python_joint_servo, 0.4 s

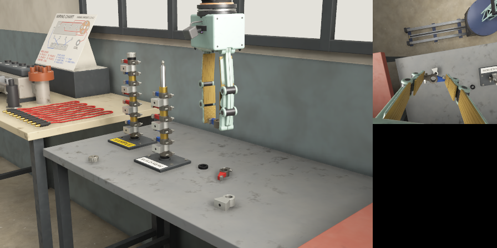R joints 59 48 86 0 45 -41, 482 -765 962, 1 -2 -100, 31 95 -2, 72. Torso joints 162. Camera -299 -1497 1227, 66 71 -26, 73 -68 -1
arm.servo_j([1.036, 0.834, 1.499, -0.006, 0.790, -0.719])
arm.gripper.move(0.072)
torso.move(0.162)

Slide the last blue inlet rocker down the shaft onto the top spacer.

arm.servo_j([0.959, 0.729, 1.606, 0.007, 0.807, -0.733])
arm.gripper.move(0.062)
